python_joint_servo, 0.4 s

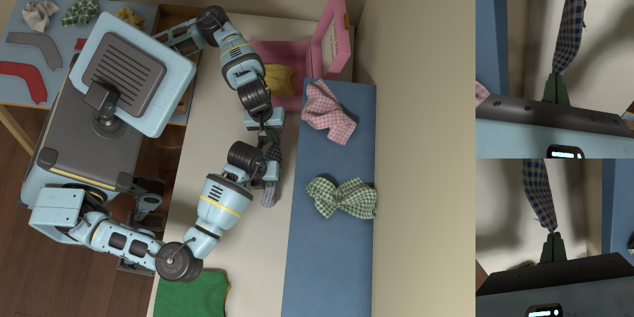R joints 132 22 -78 88 86 -94 -25, 581 -61 1069, 33 11 -94, 94 0 33, 1. L joints 141 26 -90 91 93 -86 -26, 580 86 1071, 34 -9 -94, -94 1 -34, 1. Torso joints 367. Base. Camera 578 -639 2399, -7 43 -90, 99 13 -1
right.servo_j([2.302, 0.380, -1.357, 1.544, 1.493, -1.633, -0.428])
right.gripper.move(0.001)
left.servo_j([2.458, 0.453, -1.567, 1.589, 1.625, -1.502, -0.451])
left.gripper.move(0.001)
torso.move(0.367)
base.move(0.000, 0.000, 0.000)

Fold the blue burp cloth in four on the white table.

right.servo_j([2.314, 0.359, -1.360, 1.513, 1.451, -1.615, -0.442])
left.servo_j([2.462, 0.460, -1.561, 1.569, 1.586, -1.481, -0.477])
